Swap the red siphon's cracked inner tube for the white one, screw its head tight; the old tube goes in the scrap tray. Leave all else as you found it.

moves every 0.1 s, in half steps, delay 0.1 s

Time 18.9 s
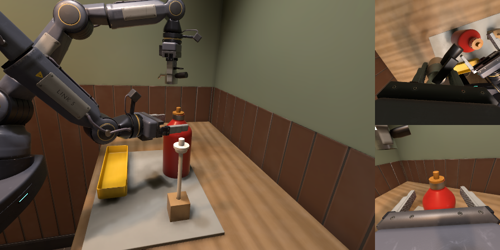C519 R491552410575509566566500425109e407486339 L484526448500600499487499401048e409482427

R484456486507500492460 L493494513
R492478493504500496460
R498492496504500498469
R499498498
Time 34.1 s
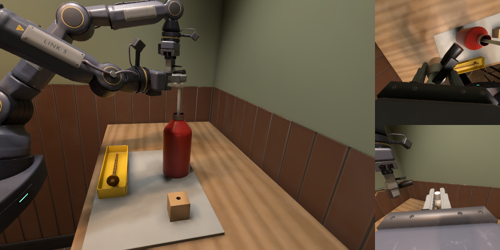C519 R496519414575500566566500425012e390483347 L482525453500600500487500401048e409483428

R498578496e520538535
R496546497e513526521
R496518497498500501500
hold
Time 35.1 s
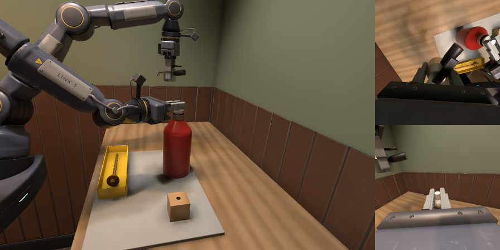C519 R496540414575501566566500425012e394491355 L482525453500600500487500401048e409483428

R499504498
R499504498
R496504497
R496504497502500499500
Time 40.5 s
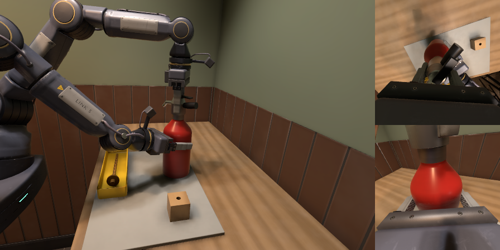C519 R497573415573526563566500425092e401501360 L493546412500600500487500401048e415483414

hold
hold
L498500496
L499494498
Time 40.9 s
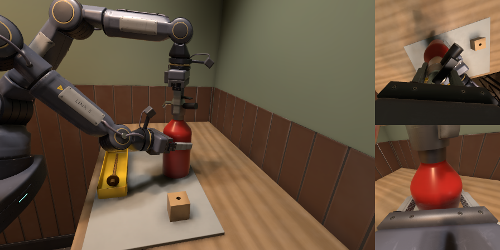C519 R497573415573526563566500425092e402502360 L493546412501600500487500401048e414483415

hold
hold
L498502496
L498506496
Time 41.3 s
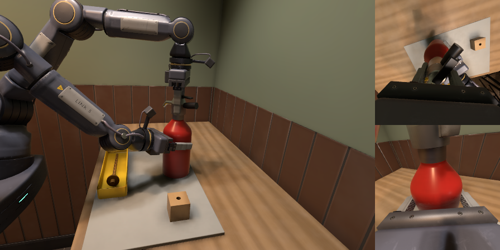C519 R497573415573526563566500425092e401501360 L494545412500600500487500401048e415483414

L496506497
hold
hold
L499498498500528500500
L499498498500558500500
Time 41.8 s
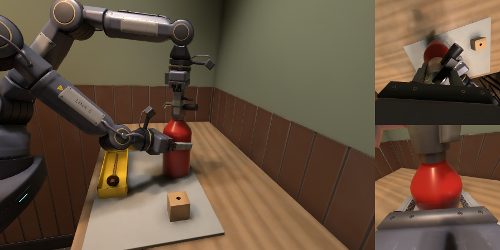C519 R497573415573526563566500425092e401501360 L494547412500600500487500401048e415483414

L497500499500582500500
L497500499500596500500
L497500499500604500500
L499500498500606500500
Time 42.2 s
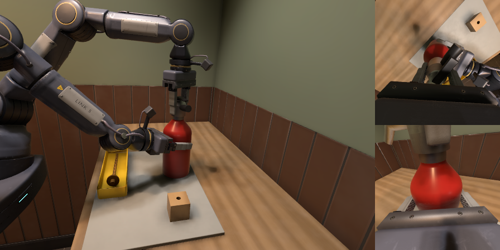C519 R497573415573526563566500424092e401502360 L493547412500600500436500423048e415484417

L499500498500608500500
L499500498500608500500
L497500499499610498500
L497500499499608498500
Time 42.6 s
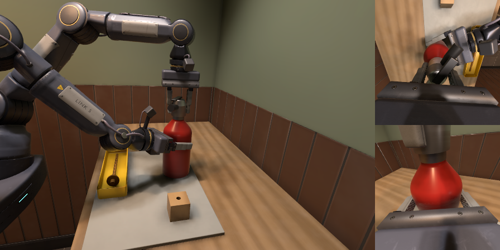C519 R497572415573526563566500424092e402501360 L493547412499600500400499491048e416485420

L499500498500608500500
L499500498500604500500
L499500498499586498500
L499500498499564498516
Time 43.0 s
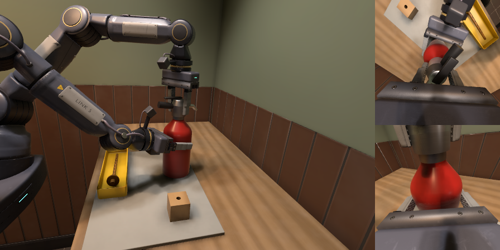C519 R497572415573526563566500424092e402501360 L493547412499600500424499565048e416487424

L501500497500534500500
hold
hold
L497498499499500498500
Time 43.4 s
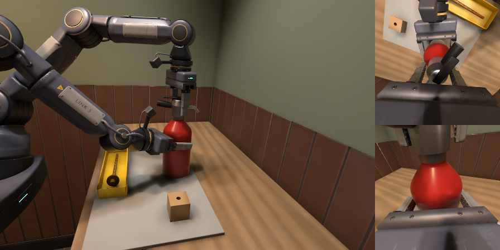C519 R497573415573526563566500425092e401502360 L494547412499600500446499584063e417488425

hold
L496492497
L498470496
L499444498
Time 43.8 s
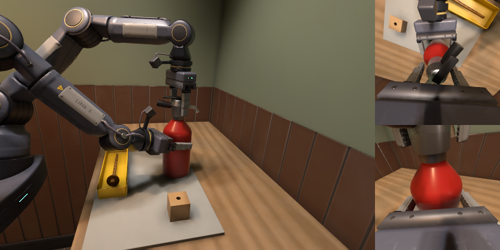C519 R497573415573526563566500425092e401501360 L494547412500600500446500584064e416487425

L500430504504500498500
L505432513507500496460
L513456534515500495460
L519486551519500493460
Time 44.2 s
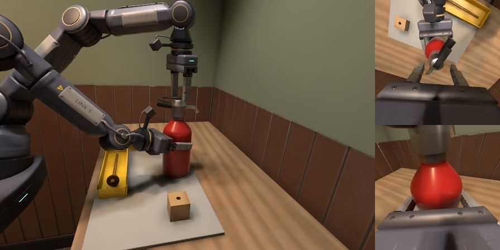C519 R497573415573526563566500425092e402501360 L494534414501600502446499584064e416486422

L518498549519500493500
L514500536514500493460
L506498517509500495461
L500498504
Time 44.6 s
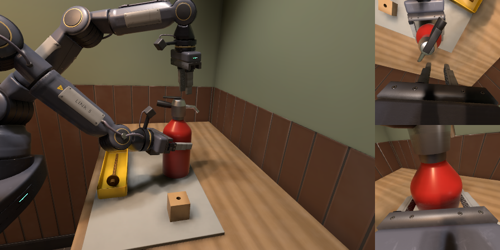C519 R497573415573526563566500425092e401501360 L498532424506599514446491584024e417487422

hold
hold
hold
hold
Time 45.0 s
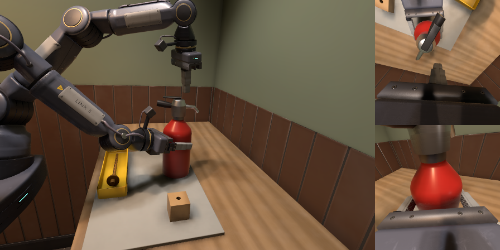C519 R497573415573526563566500425092e401501360 L499532424507599516446490584000e417487422

L500522496499498498500
L505546493498494496500
L513554487495486491500
L524548477491480487500
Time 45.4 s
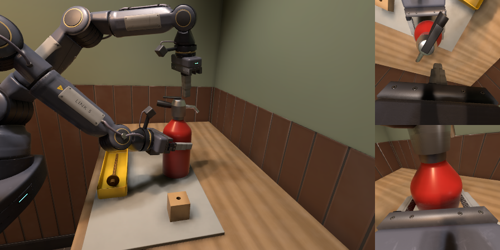C519 R497573415573526563566500425092e401501360 L499537424508599515444492583000e417487423

L531530460483472484500
L532514439474466484500
L511502416465460493500
L483498403458458506500
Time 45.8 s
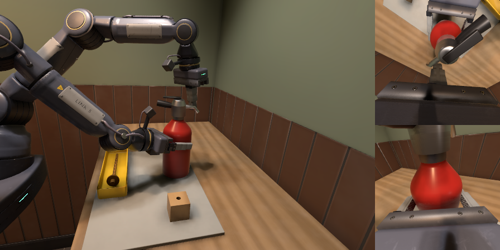C519 R497573415573526563566500425092e402501360 L506545416516599505429508570000e419489423

L441498414463456523500
L402498440475456539500
L385498489497456547500
L392500543518456545500
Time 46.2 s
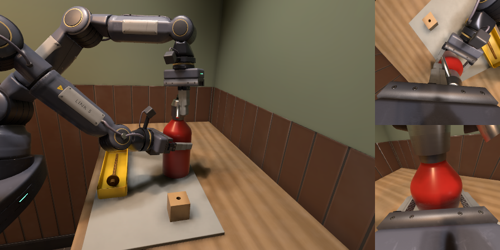C519 R497573415573526563566500424092e401501360 L495545399503599484409509540000e416486423

L430500587538454530500
L475498611548454511500
L533498605545456486500
L577500582535456467500
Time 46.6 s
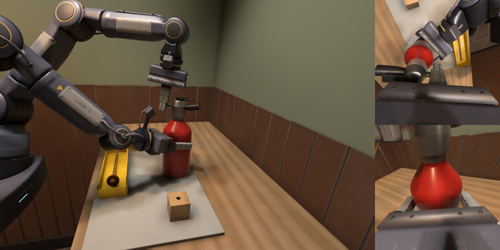C519 R497573415573526563566500424092e401502360 L480545411484599500402485511000e412483422

L605500530516456456500
L611498475492456453500
L586498425471456461500
L542498393456456480500
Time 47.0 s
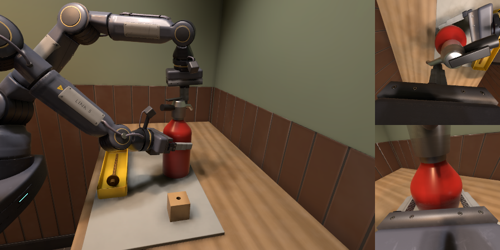C519 R497573415573526563566500425092e401501360 L501545423509599513405512471000e417486420

L487498386453456504500
L439498397459456525500
L400498443478456540500
L382500492498454548500
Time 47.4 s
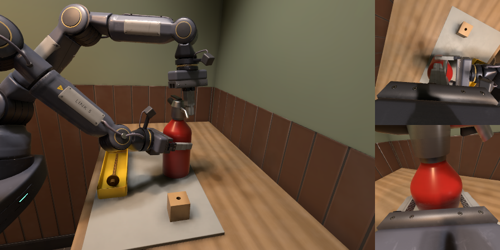C519 R497573415573526563566500425092e401501360 L501546401509599487420499440000e417486419

L398500551521456541500
L428500592538456530500
L484498611547456508500
L537498604546456485500
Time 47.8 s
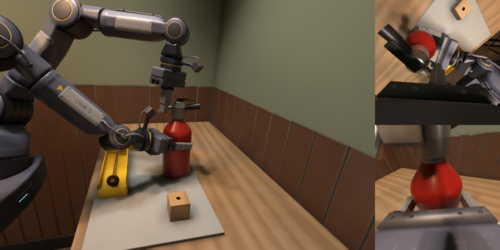C519 R497573415573526563566500424092e401502360 L482546406486599493444486418000e412482419

L583500570532456466500
L610500527514456453500
L607498468490456454500
L583498420468456463500
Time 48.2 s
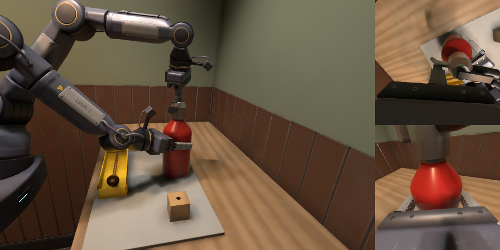C519 R497573415573526563566500424092e401501360 L496546425502599516480516403000e416484416

L534498391455456482500
L483498383453456504500
L439498410464460523500
L415498447477464534500
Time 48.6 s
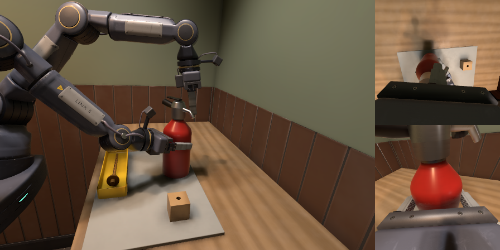C519 R497573415573526563566500424092e401501360 L504546405513599491515490402000e418485414

L415498482491470536500
L428496505502476530500
L456482511507484519500
L477462512505490511500
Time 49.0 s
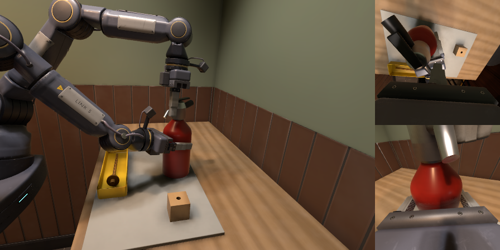C519 R497573415573526563566500425092e401502360 L488546399494598484540488409000e414482415

L496442513505496502500
L510440520509500495540
L522456529513500491540
L529482539517500489540
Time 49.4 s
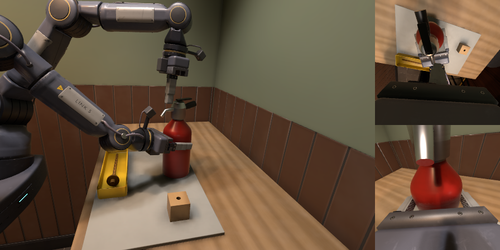C519 R497573415573526563566500425092e402502360 L487536403492599488544493411000e413481414

L529496539515500490540
L523498531512500492540
L511498517508500494532
hold
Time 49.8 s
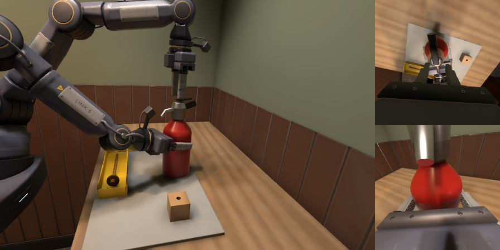C519 R497573415573526563566500425092e401501360 L493534411498600499544499410046e416483413

hold
hold
L497522499
L497548499
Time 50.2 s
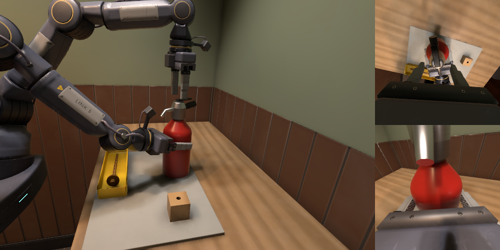C519 R497573415573526563566500425092e401502360 L493534412500600500544500410063e415483413

L497564499
L498566496499500498474
L498544496
L497516499
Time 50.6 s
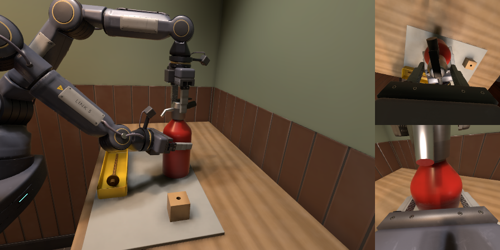C519 R497573415573526563566500425092e401501360 L493546412500600500544500410063e415483414

hold
L498498496
hold
hold
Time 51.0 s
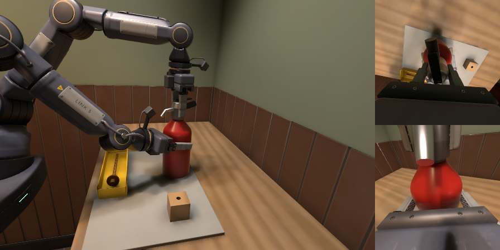C519 R497573415573526563566500425092e402501360 L493549412500600500544500410047e415483414

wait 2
L496498497500528500500
L496498497500558500500
L496498497500582500500
L496498497500598500500
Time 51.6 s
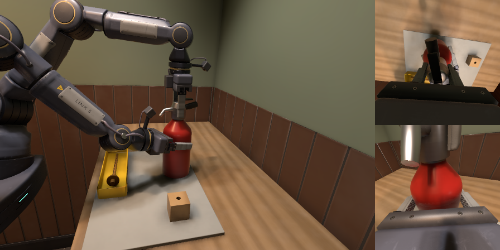C519 R497573415573526563566500425092e401501360 L493549412500600500525500403047e415483415

L498498496500606500500
L498498496500606500500
L498498496500592500500
L496498497500578500500
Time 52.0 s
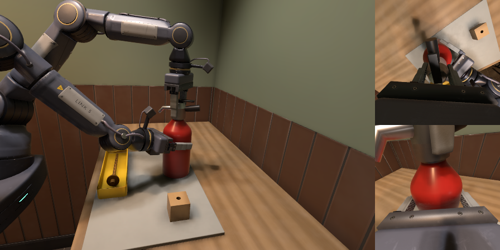C519 R497573415573526563566500424092e401501360 L493549412500600500453500412047e415484419

L496498497500560500500
L496498497500546500500
L496498497500540500500
L496498497500538500500
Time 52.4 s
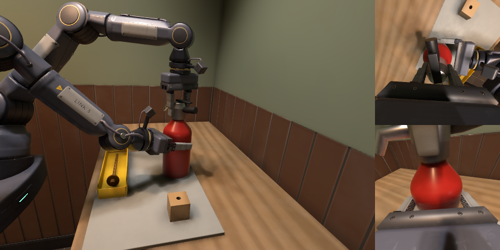C519 R497573415574526562564500423092e400502361 L493549412500600500419500441047e415485421

L497498499500534500500
L497498499500532500500
hold
hold
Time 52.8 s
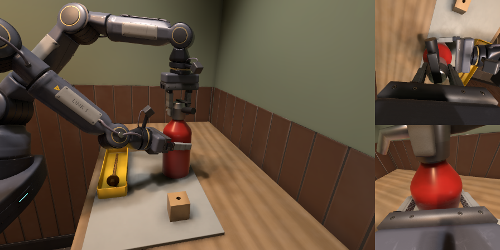C519 R497573414577526559561500421092e398503363 L493549412499600500412499453047e416485421

L498498496500518500500
hold
R496500502500484500517 L496498497500518500525
hold
hold
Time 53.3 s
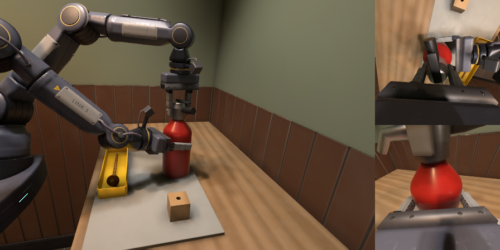C519 R497573414577526559561500421092e398503363 L493549412499600500410499456047e416485421

hold
L499498498500508500500
R497498499
R495496498 L497496499
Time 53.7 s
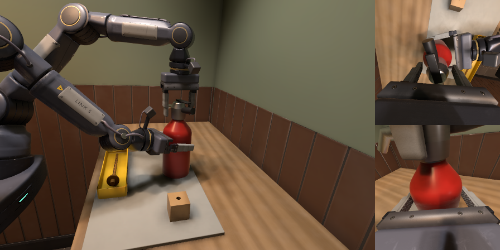C519 R497573415574526562565500424109e401502360 L493549412500600500408500461072e416485421

R487496491 L496484497
R476494479 L496468497
R460490464 L494444496
R444488452 L489424496
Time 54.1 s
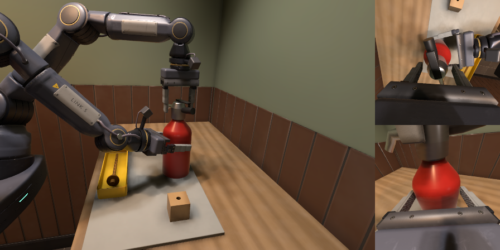C519 R494572412573526563566500425109e400500359 L493544412499600500408499462072e415485421

R435482443 L472422494
R435474443e457458481 L450432494
R436464445e453454474 L434442493
R437458447 L427448492
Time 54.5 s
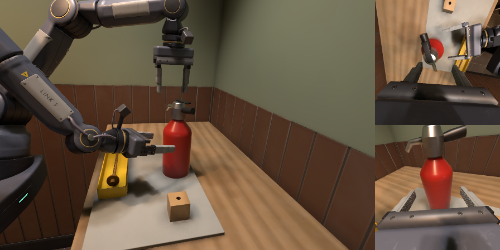C519 R482569402573526564566500425109e393491355 L488531411500600500408500462072e410481420

R451464456 L442464491
R469476471 L465480493
R488488486 L487492497
R497494495
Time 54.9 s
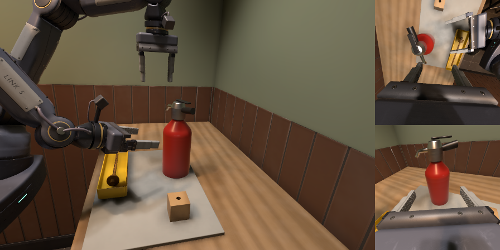C519 R472562393573526564566500425109e385482348 L476523410500600500408500462072e400475422

hold
R496498497 L496498497
hold
hold
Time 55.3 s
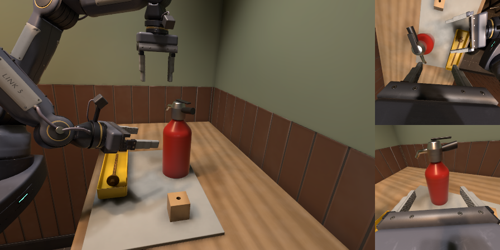C519 R472561393573526564566500425109e385482348 L476523410500600500408500462072e399475422

hold
hold
hold
hold
